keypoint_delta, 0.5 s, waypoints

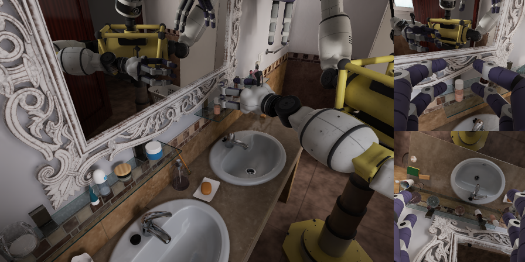R 394 230 1202, 0 100 0, -29 0 -96, 202, tips 29 -117 235, 29 116 235, -29 116 235, -29 -116 235. L 136 409 972, -50 9 86, 87 0 50, 55, tips 30 41 235, 29 -40 235, -29 -41 234, -29 41 234. Camera 583, -2 54 84, 100 4 0

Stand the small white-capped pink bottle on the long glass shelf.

done
